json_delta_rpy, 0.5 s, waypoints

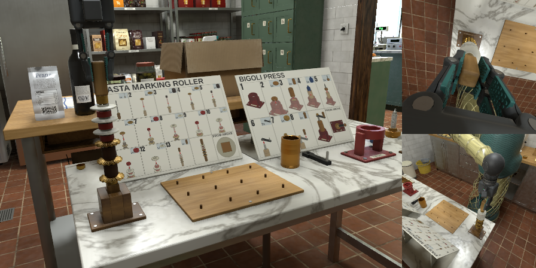R 647 452 324, 0 0 -100, 21 -98 0, 25. Camera -57 331 373, 96 -11 -27, -13 -99 -4

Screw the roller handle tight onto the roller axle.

{"arm": {"position": {"x": 0.1, "y": 0.3, "z": 0.2}, "rotation": {"roll": 0.1, "pitch": 0.0, "yaw": -58.7}, "grip": 0.15}}
